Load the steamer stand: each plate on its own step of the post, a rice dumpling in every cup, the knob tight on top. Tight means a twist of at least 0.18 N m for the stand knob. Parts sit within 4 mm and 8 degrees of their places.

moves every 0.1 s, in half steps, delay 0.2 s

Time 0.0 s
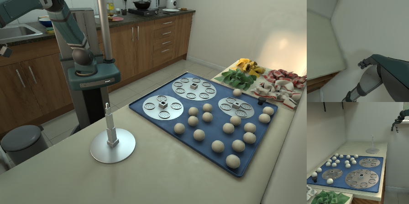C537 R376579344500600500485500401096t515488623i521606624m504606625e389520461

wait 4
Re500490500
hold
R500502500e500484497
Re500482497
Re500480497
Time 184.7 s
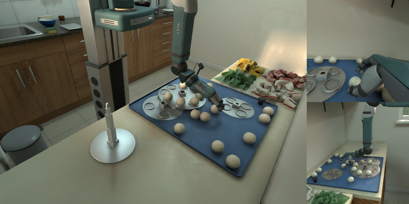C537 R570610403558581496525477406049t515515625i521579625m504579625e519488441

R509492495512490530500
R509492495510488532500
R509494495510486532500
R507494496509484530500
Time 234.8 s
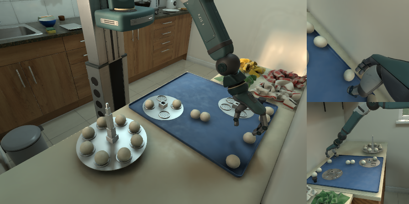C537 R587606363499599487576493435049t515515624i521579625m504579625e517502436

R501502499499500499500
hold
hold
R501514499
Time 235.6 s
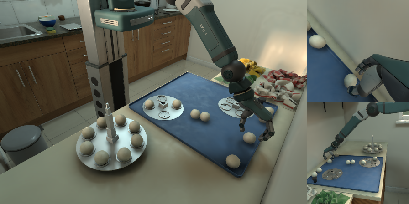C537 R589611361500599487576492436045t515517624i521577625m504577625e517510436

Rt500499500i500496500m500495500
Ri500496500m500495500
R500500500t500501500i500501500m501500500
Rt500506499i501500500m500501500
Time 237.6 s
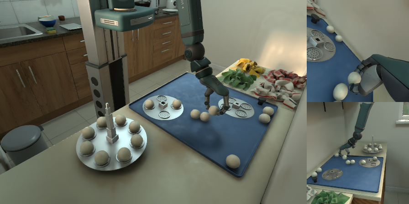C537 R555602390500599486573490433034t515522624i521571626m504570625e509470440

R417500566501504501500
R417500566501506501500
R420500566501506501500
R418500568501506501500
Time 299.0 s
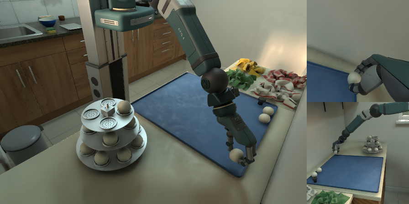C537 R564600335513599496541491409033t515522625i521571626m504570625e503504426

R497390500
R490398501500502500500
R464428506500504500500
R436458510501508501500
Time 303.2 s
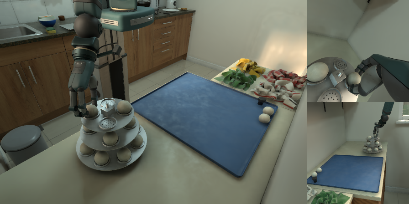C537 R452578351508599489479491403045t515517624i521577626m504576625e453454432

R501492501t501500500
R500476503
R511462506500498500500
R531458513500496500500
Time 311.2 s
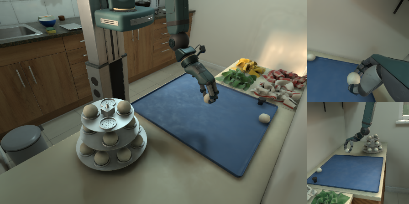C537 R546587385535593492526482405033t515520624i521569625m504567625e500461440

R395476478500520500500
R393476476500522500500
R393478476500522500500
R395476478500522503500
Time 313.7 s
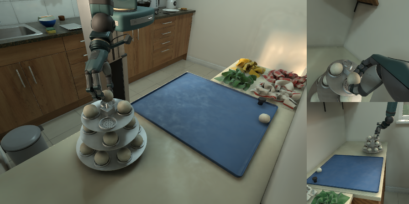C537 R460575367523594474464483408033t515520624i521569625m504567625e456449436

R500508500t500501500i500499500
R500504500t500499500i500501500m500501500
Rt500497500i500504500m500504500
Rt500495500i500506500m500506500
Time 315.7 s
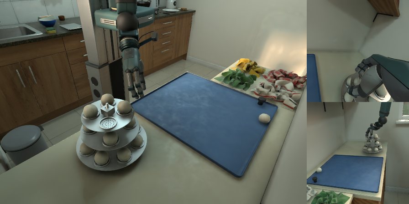C537 R494575373529594482489485402048t515515624i522578625m504578625e474448439

R611522514501478499500
R613520516501478499500
R613520516501478499500
R611520517503480500500
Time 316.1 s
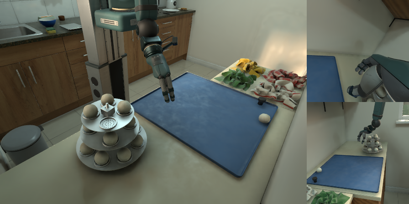C537 R518580376531594489506486401048t515515624i522578625m504578625e486453438

R610520516503480500500
R610520516501480499500
R610520516501482499500
R610520516501482499500
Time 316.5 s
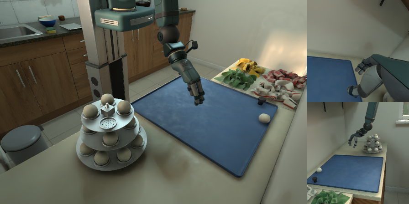C537 R542584379532595495522488403048t515515624i522578625m504578625e498460439

R610520516501482499500
R610522516503484500500
R610522516503484500500
R607520515500486500500
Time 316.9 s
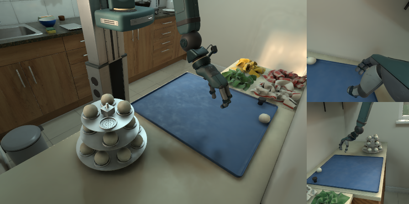C537 R566589382532595501535489407048t515515624i522578625m504578625e509468441

R607520515501486499500
R608520514501486499500
R608520514500488500500
R606522514500488500500
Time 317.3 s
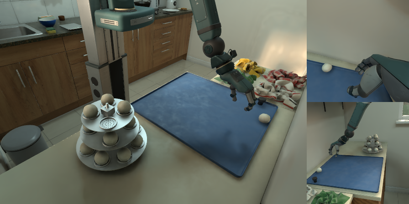C537 R590594386531595506545491411048t515515624i522578625m504578625e519480444

R596538512500490500500
R580552510500492500500
R553548508499494499500
R530536503
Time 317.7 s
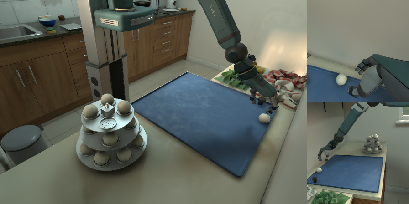C537 R612601389530595510553492415048t515515624i522578625m504578625e526499447

R511518500
R503506500
hold
hold
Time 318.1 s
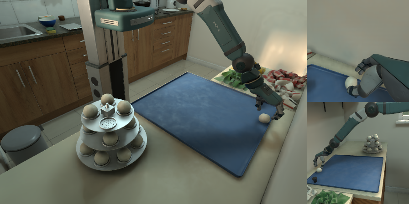C537 R618607389530595510554492417048t515515624i522578625m504578625e527507448

R499512499
R500526497t500506500i500495500m500495500
R500532497
R500528497m500495500
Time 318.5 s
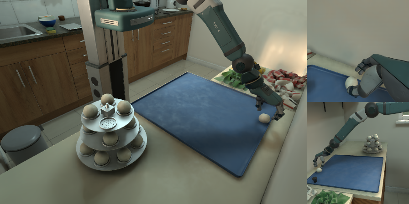C537 R617609389530595510554491417048t515515624i522578625m504578625e527510448

R500516497t500504500i500496500m500495500
Rt500499500i500496500m500495500
Rm500495500
Ri500501500m500495500
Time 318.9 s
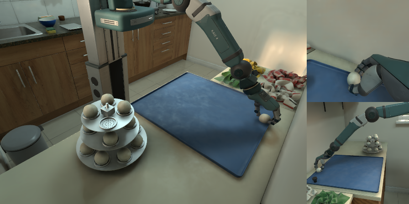C537 R618614389530595510554491416037t515520624i521573625m504572625e527514448

Rm500494500
Rt500503500i500499500m500499499
R501498501t500505500i499497500
R501484501t500506500i499496500
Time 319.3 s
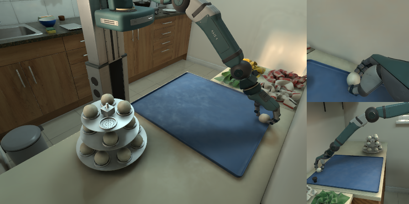C537 R618614389530595510554491416037t515518624i522573625m504567626e527514448

R496468498m500499500
R476458492500504500500i500497500m500497500
R454458485500506500500
R429462479500510500500i500497499
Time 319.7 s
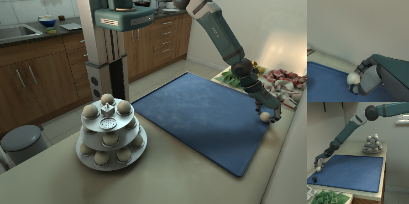C537 R617610389530595509554491416034t515521625i521571625m504569625e527507447

R409470472501512501500t500504499
R402474471501514501500
R401474469501514501500
R399474468501514501500
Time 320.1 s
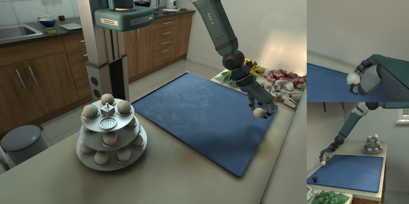C537 R600602384531595507547491412033t515521624i521570625m504567626e521490443

R399474468501516501500
R399474468500516500500
R399474468500516500500
R399474468501516501500
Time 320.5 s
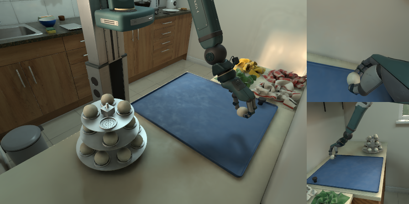C537 R579596377532595504537491407032t515521624i521570625m504567626e512478438

R399474468501516501500
R398476469501518501500
R397476468500518500500
R398474466499518501500
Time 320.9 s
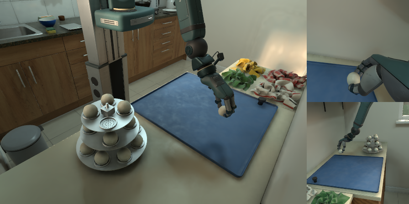C537 R557590370532595500525491403032t515521624i521569625m504567626e501468435

R399474468501518501500
R399474468501518501500
R399474468500518500500
R399474468500520500500
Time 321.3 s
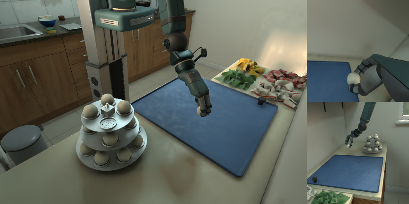C537 R535585364532595495511492401032t515521624i521569625m504567626e490462433

R398474469500520500500
R398474469499520501500
R398474469499518501500
R398474469501520501500
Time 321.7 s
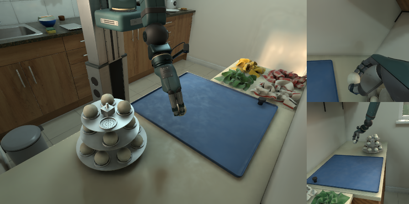C537 R513579357531595490496491400032t515521624i521569625m504567626e479456433

R398474469501520501500
R398474469500520500500
R398474469500520500500
R399474471501518501500
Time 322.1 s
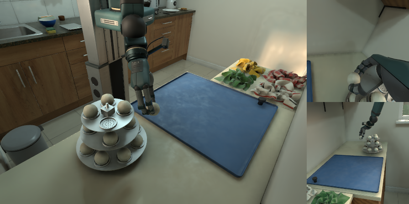C537 R491573350529595486481491402032t515521624i521569625m504567625e469453433

R403478472500516503500
R422494477499514501500
R447512487500510500500
R472526493
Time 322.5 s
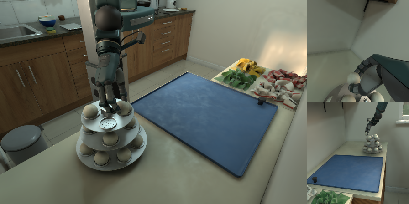C537 R471568344527595482468491406032t515521624i521569625m504567625e460452433

R489532497
R496520498
hold
R499500501
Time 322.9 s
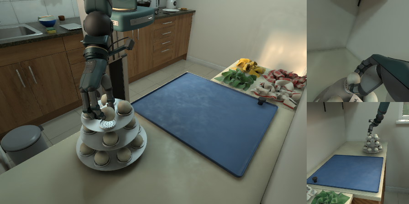C537 R466574342526595482465492407032t515521624i521569625m504567625e459456430

hold
hold
R500506500
R500510500
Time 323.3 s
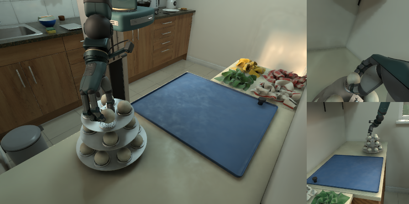C537 R466574342526595482465492407032t515521624i521569625m504567625e459456430

R500514500t499504499
R501514501t499503500
R501510501t500501500i500499500m500499500
Rt501498500i500501500m500501500
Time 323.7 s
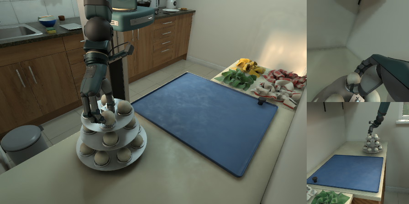C537 R466577342526595482465492407032t515522624i521569625m504567626e459458429

Rt501497500i500504500m500504500
Rt501495500i500506500m500506500
Rt500493500i500507500m500511500
Rt500496500i500506500
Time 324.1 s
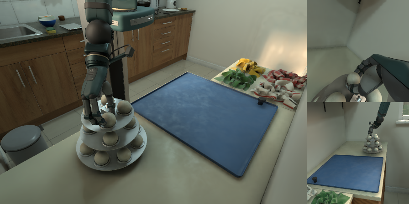C537 R466578342526595482465492407036t515519624i521571625m504569626e459458429

hold
hold
R500484500
R503470503
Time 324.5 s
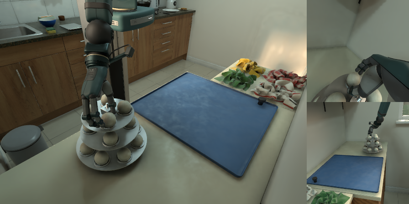C537 R466578342526595482465492407049t515515624i521578625m504579626e459458429

R518462511501494501500
R536462518503488506500
R557470526505480509500
R570480531507476510500
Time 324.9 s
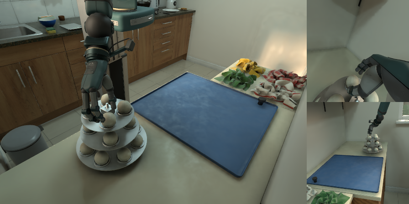C537 R468571344525595483468492406049t515515624i521578625m504579626e461452433

R558486525505480509500
R539492516504488504500
R521496508501494501500
hold
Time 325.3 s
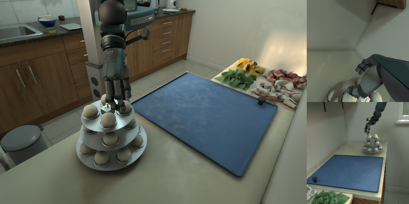C537 R480567350521597490483493402049t515515624i521578625m504579626e465448437

hold
hold
hold
Rt500497501i500504501m500495498
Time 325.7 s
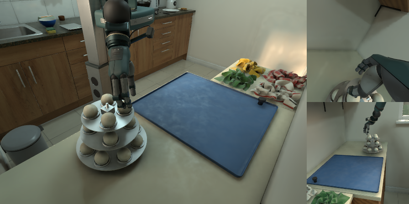C537 R482567350521597491485494401049t515515624i521578625m504579626e466448437

Rt500489502i498513502m500479487
Rt500480501i496519501m501467467
Rt500477498i495522498m502472458
Ri496515497m502484466
hold
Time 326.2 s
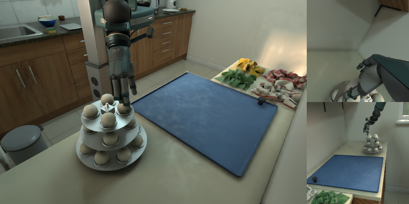C537 R482567350521597491485494401061t515496625i518598626m505548596e466448437

Rm500498493
Rm500500495
Rm500501496
Rt500502500i500499500
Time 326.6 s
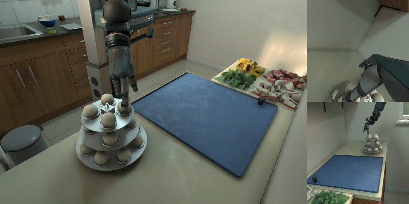C537 R482567350521597491485494401070t515488623i515605624m506543577e466448437

R508502503501498501500t500516501i500488501
R521506511501494501500i500487501
R543512520501490501500t500514501i500489500
R568518532500484503500t500512500i500490499
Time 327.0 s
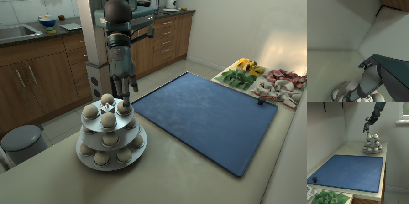C537 R484567351520598492487494401054t515500624i515594626m506544575e467448437

R586522540501478504500t500513500i500488500
R593524542501476504500t500506500i500488500
R597524543501476504500t500504500i500495500
R599522545500476503500t500502500i500496500
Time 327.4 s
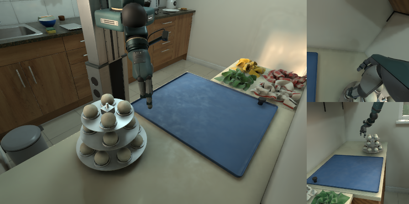C537 R501572359519598495502495400034t515513624i515581625m506544575e474449438

R599522545500476503500
R597524546501476504500t500503500
R599526545501474504500i500496500m500500499
R599524545500474503500t500503500i500496500m500500497
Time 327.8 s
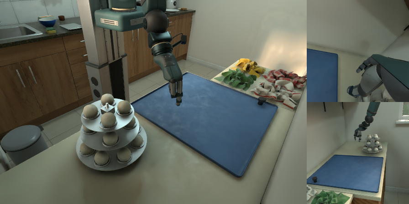C537 R521577369516599499521496402030t515515624i515577625m506544575e485452439

R597524546500476503500i500498500m500500499
R597524546500476503500t500501500i500502500m500500501
R597524546500476503500t500499500
R599524548500476503500t500499500
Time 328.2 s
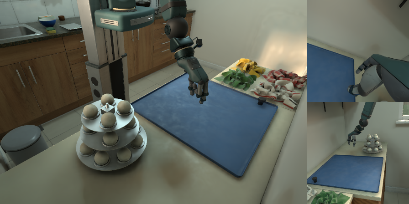C537 R542583378513599502539497408026t515518625i516574625m506544573e496456441

R597524546498476504500
R597524546498476504500
R597522546498476504500
R597522546499476501500
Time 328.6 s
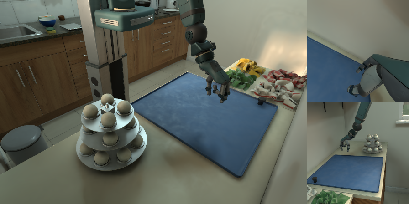C537 R563588388509600504556498417028t515517625i516576625m506544575e507463444

R596524548499478501500
R596524548499478501500
R596524548497478503500
R596524548497478503500
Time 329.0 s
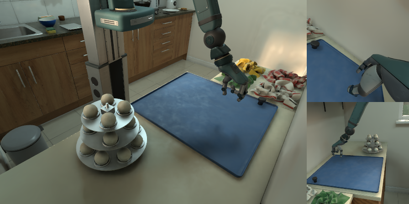C537 R583593398506600504570498428028t515517625i516577625m506544575e518471448

R596524548497480503500
R594524546499480501500
R593524547497480503500
R593524547497480503500
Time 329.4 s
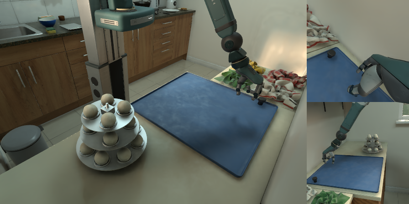C537 R604599408503600503581500441028t515517625i516577625m506544575e527482454

R593524545497482500500
R590522545497484500500
R572518537497486500500
R550512525497490500500
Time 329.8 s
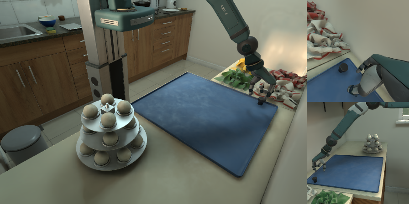C537 R624604417500600501588501453028t515517625i516577625m506544575e534498460

R526506514
hold
R501500501
R500500500500500500500
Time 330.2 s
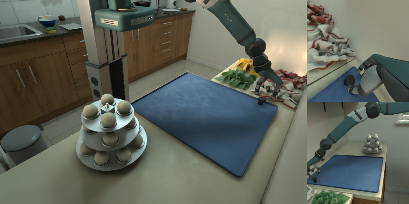C537 R631606421500600500590500457028t515517625i516577625m506544575e536506462

hold
hold
R500508500
R500520500t500502500i500499500
R500528500t500506500i500495500
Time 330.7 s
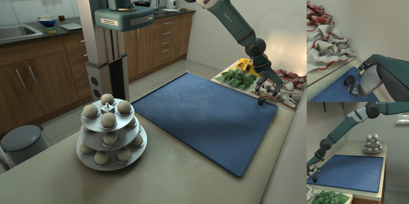C537 R631607421500600500590500457028t515517625i516577625m506544575e536507462

R501530499
R500522500t500505500i500495500
Rt500505500i500495500
R500500500t500504500i500495500
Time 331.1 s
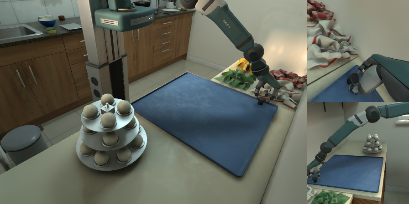C537 R631612421500600500590501457021t515522625i516572625m506544575e536513462

Rt500505500i500495500
Rt500502499i500498499
Rt500506499i500495499m500500498
Rt501509498i501491498m500500497
Rt501511498i501490498
Rt501511497i501489497m500500497
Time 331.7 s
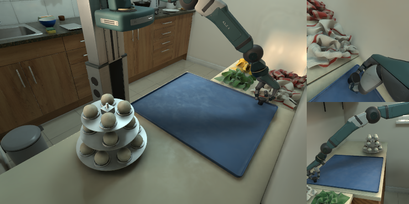C537 R631613421500600500590500457017t515525624i515569625m506544574e536514462

R499490499t501512497m500500497
R499474499m500500497
R481464491500502500500m500500497
R453466481500506500500
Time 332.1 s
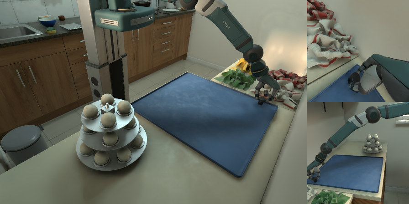C537 R631611421500600500590500457016t515525624i515568625m506544570e536511462

R427468472500510500500m500500497
R411470465500512500500
R401472461501512501500t500511498m500500497
R398472458500514503500
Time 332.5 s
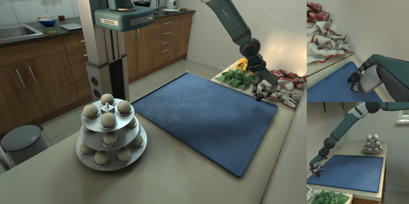C537 R619604416501600500588499452016t515526624i515568625m506544567e532491458

R398472458501514501500m500500497
R398472458501516501500
R398474458501516501500
R400474457500516503500
